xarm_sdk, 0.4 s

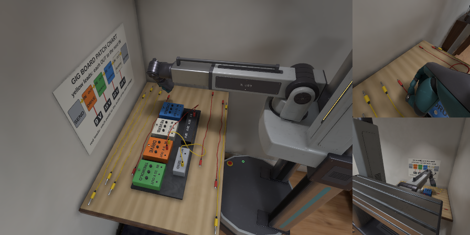R 697 -110 149, 49 -26 -84, -81 -48 -33, 0, tips 17 42 104, 20 55 103, 6 36 87, -9 32 78, -18 33 70. Base. Camera 290 777 902, 24 -65 -72, -94 -33 -1
arm.set_servo_cartesian([697.4, -110.4, 148.8, -158.6, -26.2, -69.3])
arm.set_gripper_position(0)
arm.move_thumb(17.5, 42.3, 104.4)
arm.move_index(19.5, 54.5, 103.5)
arm.move_middle(5.9, 36.0, 86.6)
arm.move_ring(-8.5, 31.5, 78.4)
arm.move_little(-18.2, 32.5, 70.0)
base.move(0.0, 0.0, 0.0)

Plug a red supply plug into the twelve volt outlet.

arm.set_servo_cartesian([732.9, -130.0, 157.4, -159.4, -25.3, -73.2])
arm.set_gripper_position(67)
arm.move_thumb(17.3, 28.7, 105.3)
arm.move_index(17.4, 66.4, 105.0)
arm.move_middle(5.8, 36.3, 86.9)
arm.move_ring(-8.8, 31.5, 78.4)
arm.move_little(-18.0, 32.7, 70.5)
